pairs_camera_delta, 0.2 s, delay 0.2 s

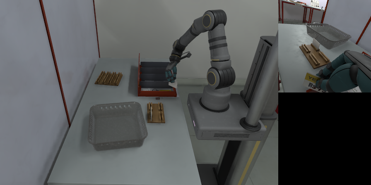R 196 -68 1235, 22 97 12, -85 25 -47, 0, tips 11 33 105, 20 43 106, 5 45 105. Base. Camera 731, 0 -83 -55

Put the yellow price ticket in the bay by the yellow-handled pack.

position x=+26 y=-3 z=+27 rotation rx=-1.1 ry=+23.1 rz=+14.6 grip=+1 thumb thumb_x=+1 thumb_y=+8 thumb_z=-3 index index_x=+0 index_y=-1 index_z=-1 middle middle_x=+0 middle_y=-3 middle_z=-1 | base forward=+0 left=+0 turn_left=+0.0
